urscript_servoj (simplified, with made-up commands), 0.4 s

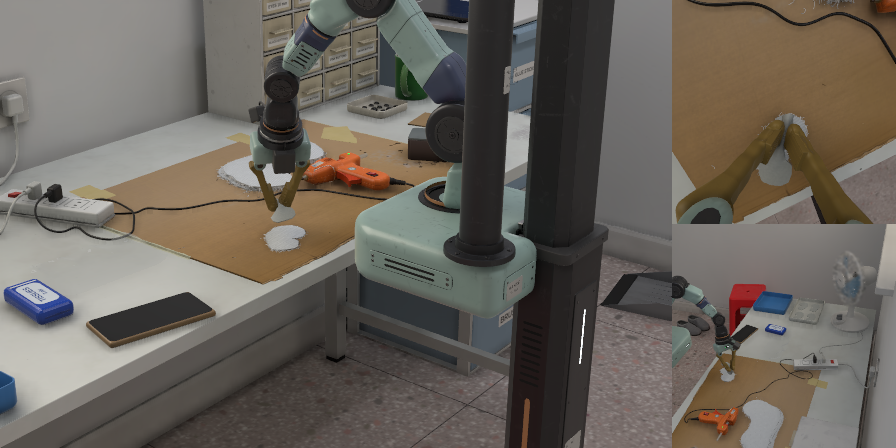R joints -14 28 114 -28 30 77, 379 27 55, 23 -19 -96, -63 -78 0, 2. Torso joints 616. Camera -730 1245 693, 58 -72 -38, -78 -63 0
servoj([-0.2492, 0.4964, 1.9920, -0.4892, 0.5246, 1.3411])
rq_move(249)
set_torso([0.616])

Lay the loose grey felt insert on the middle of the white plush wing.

servoj([-0.2597, 0.5851, 2.0431, -0.5985, 0.4168, 1.4973])
rq_move(255)
